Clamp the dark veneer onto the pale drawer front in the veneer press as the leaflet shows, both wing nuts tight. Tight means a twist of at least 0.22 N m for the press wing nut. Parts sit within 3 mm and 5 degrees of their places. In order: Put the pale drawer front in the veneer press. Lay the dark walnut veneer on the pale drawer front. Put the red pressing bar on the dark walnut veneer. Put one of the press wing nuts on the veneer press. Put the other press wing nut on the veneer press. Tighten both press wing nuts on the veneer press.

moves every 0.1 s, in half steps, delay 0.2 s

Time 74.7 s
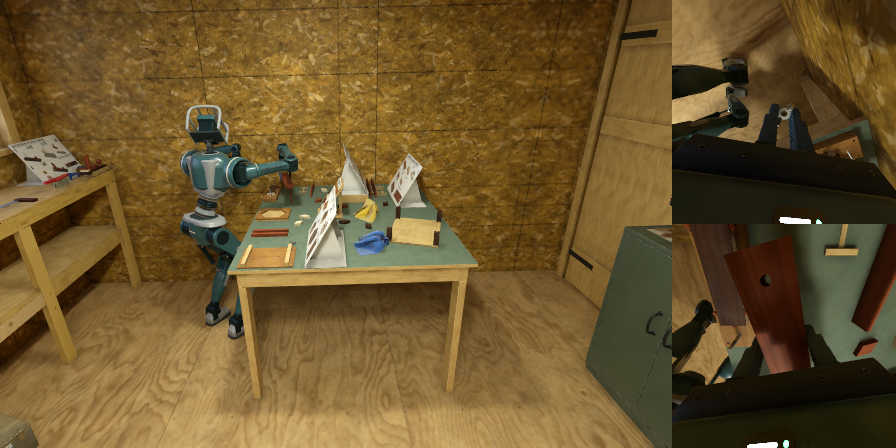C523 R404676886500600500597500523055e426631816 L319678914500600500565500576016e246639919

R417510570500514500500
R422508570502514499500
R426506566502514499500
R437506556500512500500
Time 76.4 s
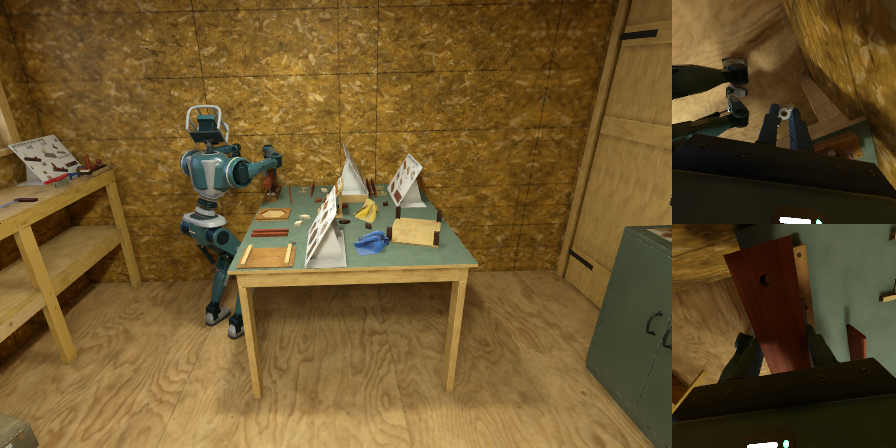C523 R377683915500600500600500502055e399633844 L319678914500600500565500576016e246639919

R504512498
R501508497
R499506498
R500508500
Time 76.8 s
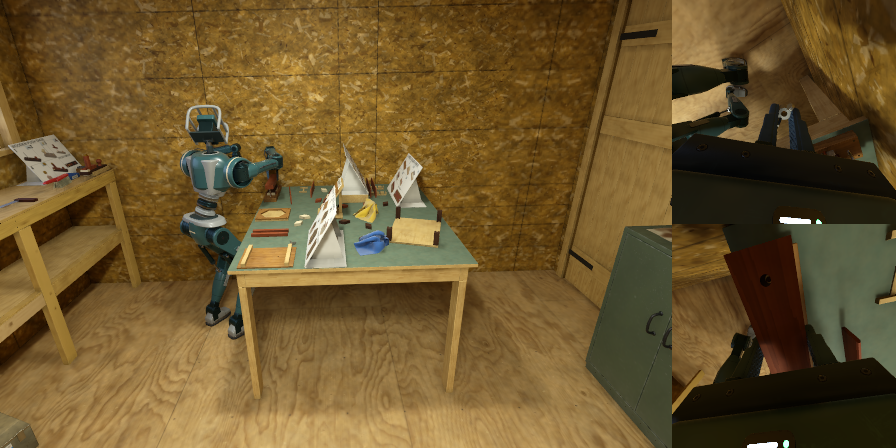C523 R379686915500600500600500503055e400634843 L319678914500600500565500576016e246639919

hold
hold
hold
R498500501504502500500
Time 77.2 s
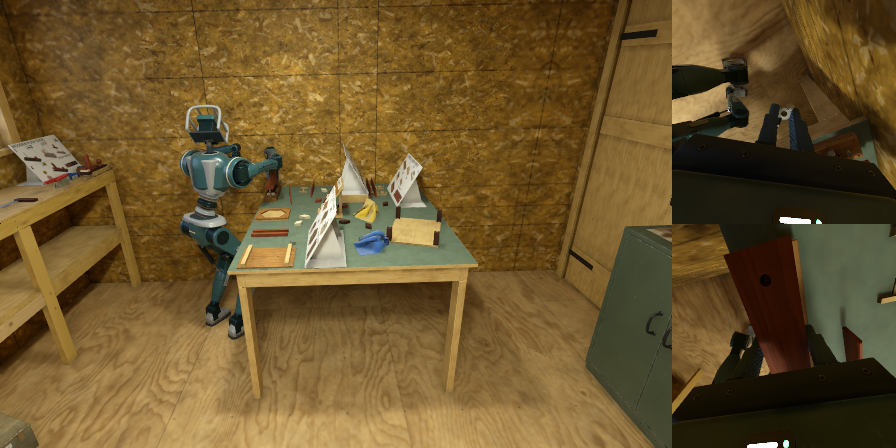C523 R379687915500600498600500503055e399635844 L319678914500600500565500576016e246639919

hold
R498500501503504501500
hold
hold
R499496498500504500500
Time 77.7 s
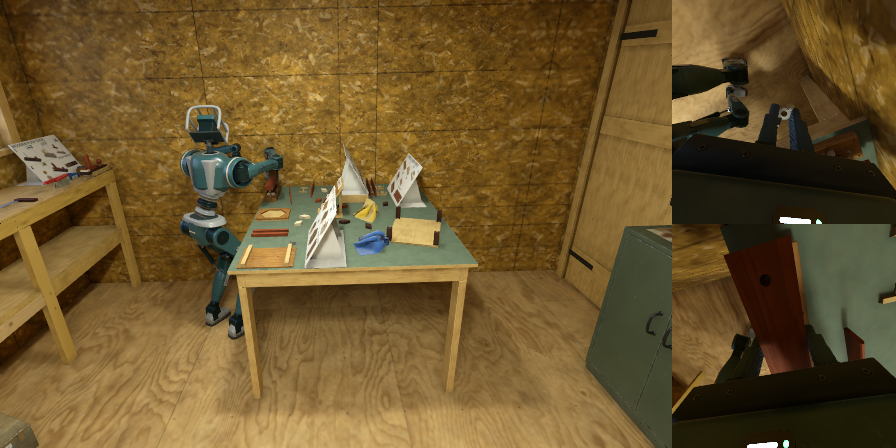C523 R379687915500600500600500501055e400635843 L319678914500600500565500576016e246639919

R499500498
R500514500
R500530500498502501500
R501536502
R500532500500502500500
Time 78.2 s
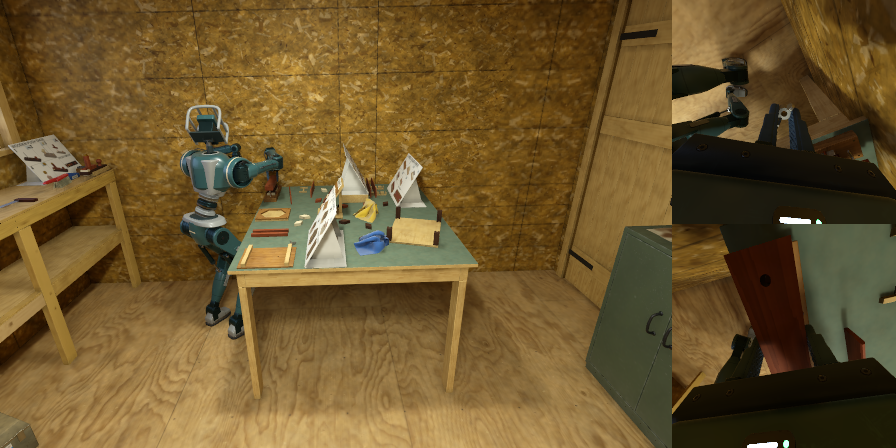C523 R379688915500600500600500501055e400636843 L319678914500600500565500576016e246639919

R500520500
R500510500
R500504500
hold
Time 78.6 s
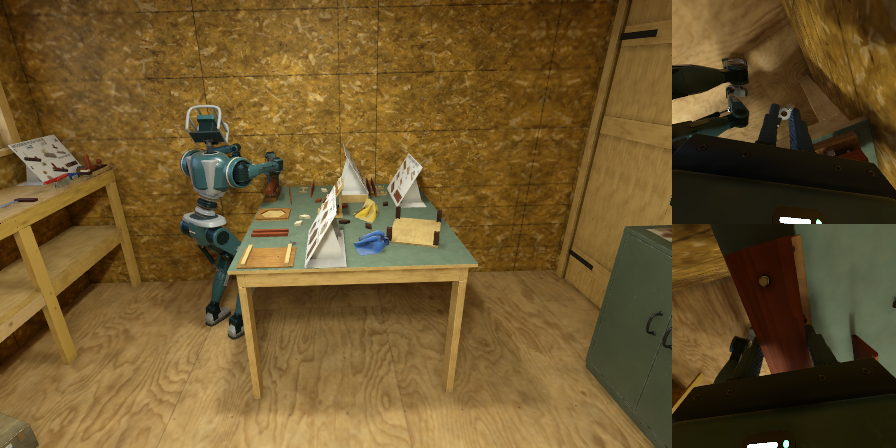C523 R379695915500600500600500501055e400639843 L319678914500600500565500576016e246639919

hold
R500500500
R500500500500500500512
R500498500
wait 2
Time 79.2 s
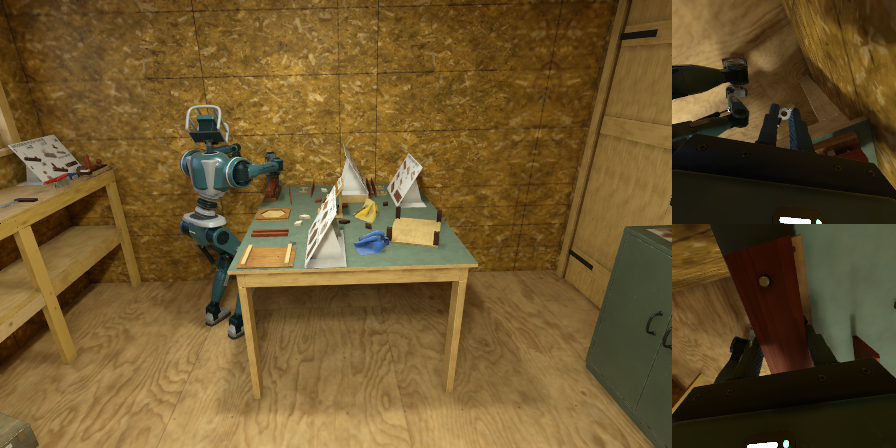C523 R379695915499600501600501501055e400639843 L319678914500600500565500576016e246639919

R500496500
R500478500
R503454496
R511436478500492500500
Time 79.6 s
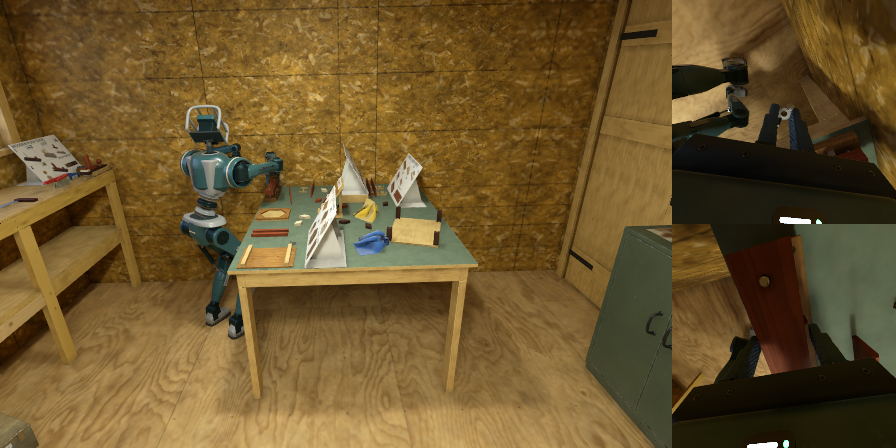C523 R379695915499600501600501501067e400639843 L319678914500600500565500576016e246639919

R522430457500480500496
R539454428500468500500
R552484405500460500496
R558498395498456501500
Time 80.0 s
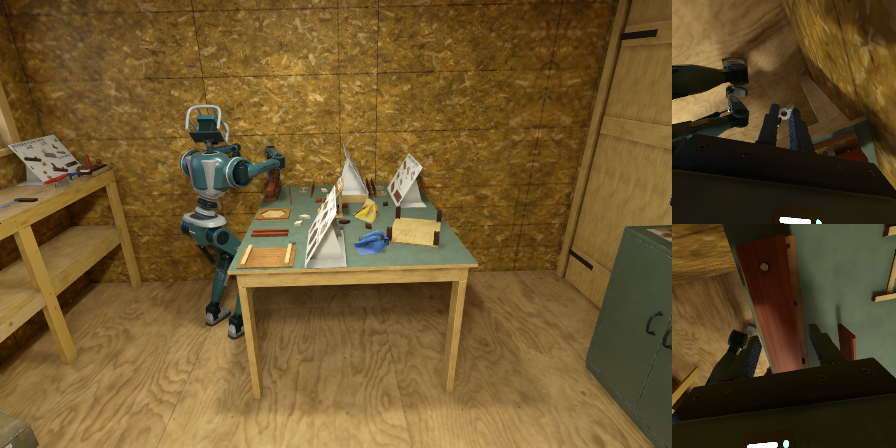C523 R381684912500600501600500506067e406633839 L319678914500600500565500576016e246639919

R557502393497454499500
R555502394497454499500
R555502394498454501495
R556502392498454501500
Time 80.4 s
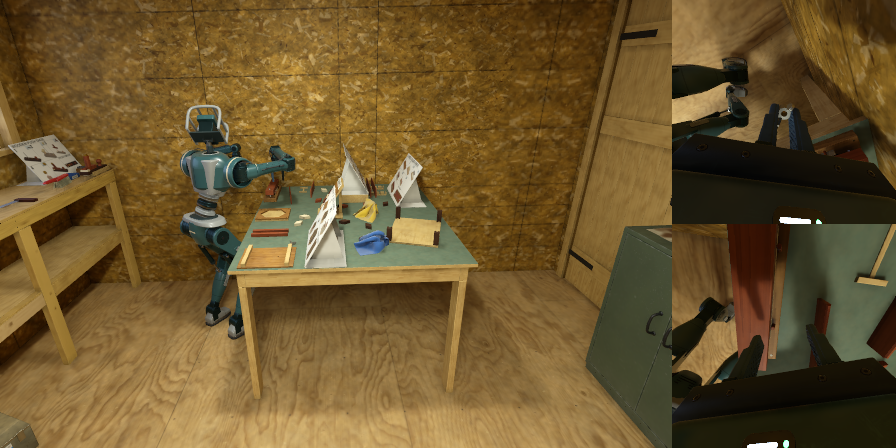C523 R394680888500600501592499540060e424633819 L319678914500600500565500576016e246639919

R556502392498454501497
R557502393496454502500
R559502393496454500497
R558500391497454499500
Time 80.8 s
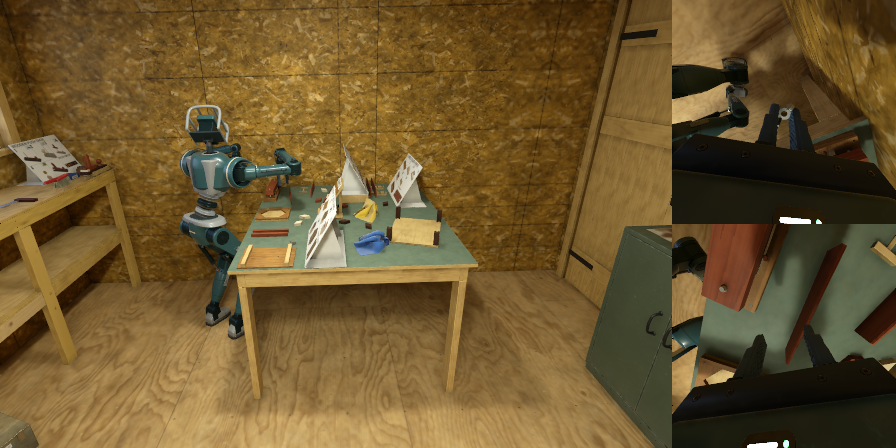C523 R406680864500600502572499569052e434634795 L319678914500600500565500576016e246639919

R556500392498454501500
R554502393498454501500
R556502392498454501495
R558500391498454501500
